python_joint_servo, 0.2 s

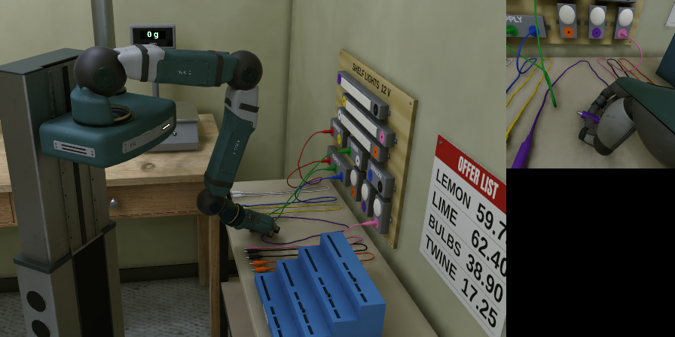R joints -48 88 112 -71 52, 322 344 0, -9 61 -79, 99 15 0, 0, tips 17 36 106, 19 56 107, 7 45 63. Torso joints 901. Base. Camera 879 -1002 854, -37 83 -41, 91 41 2
arm.servo_j([-0.838, 1.531, 1.959, -1.242, 0.914])
arm.gripper.move(0.000)
arm.move_thumb(0.017, 0.036, 0.106)
arm.move_index(0.019, 0.056, 0.107)
arm.move_middle(0.007, 0.045, 0.063)
torso.move(0.901)
base.move(0.000, 0.000, 0.000)

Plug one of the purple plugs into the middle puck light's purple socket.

arm.servo_j([-0.836, 1.590, 1.927, -1.337, 1.017])
arm.move_thumb(0.019, 0.043, 0.102)
arm.move_index(0.020, 0.048, 0.103)
arm.move_middle(0.007, 0.044, 0.063)
